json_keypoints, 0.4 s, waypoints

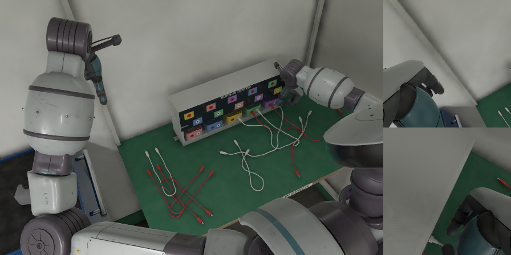R 771 -434 63, 11 40 -91, -3 -91 -40, 7, tips 24 39 133, 26 78 135, 9 54 92. L 688 376 604, 0 0 -100, -100 0 0, 84, tips 22 14 152, 22 -126 154, 8 -55 93. Base. Camera -124 405 1190, 64 -25 -73, -43 -90 -8
{"right": {"points": [758.0, -481.6, 171.9, 771.9, -421.5, 68.1, 771.0, -445.9, 57.3], "thumb": [24.2, 38.8, 133.2], "index": [26.1, 78.0, 135.4], "middle": [8.9, 53.8, 92.5]}, "left": {"points": [688.4, 376.6, 724.5, 636.0, 376.5, 604.7, 739.6, 376.2, 604.2], "thumb": [21.5, 13.8, 151.9], "index": [21.8, -125.6, 154.0], "middle": [8.2, -54.8, 93.2]}, "base": [0.0, 0.0, 0.000]}

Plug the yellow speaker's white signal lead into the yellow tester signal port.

{"right": {"points": [692.2, -478.6, 194.9, 721.2, -439.0, 84.6, 716.2, -464.2, 77.4], "thumb": [24.3, 38.9, 133.2], "index": [26.1, 77.8, 135.3], "middle": [8.9, 53.9, 92.7]}, "left": {"points": [687.6, 376.3, 725.4, 635.3, 376.2, 605.6, 738.9, 375.9, 605.2], "thumb": [21.5, 13.7, 151.9], "index": [21.6, -129.6, 152.5], "middle": [8.2, -54.1, 93.5]}, "base": [0.1, 0.0, 0.000]}
